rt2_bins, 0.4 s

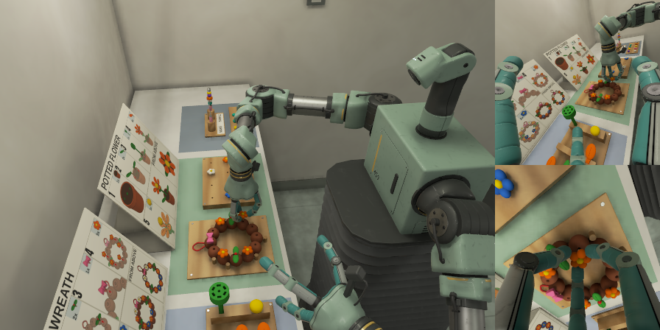R 475 -72 69, 0 0 -100, -45 89 0, 23, tips 0 -18 146, 18 10 147, -17 10 146. L 407 291 294, 52 -85 -7, -82 -52 23, 142, tips 0 82 147, 71 -41 147, -71 -41 147. Base. Camera 515 683 871, -6 -77 -63, -100 9 -1

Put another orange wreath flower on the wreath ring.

0 128 128 121 128 128 128 241 128 128 128 128 128 128 128 128 128 128 128 128 128 128 128 0 128 128 128 128 128 128 128 128 128 128 128 128
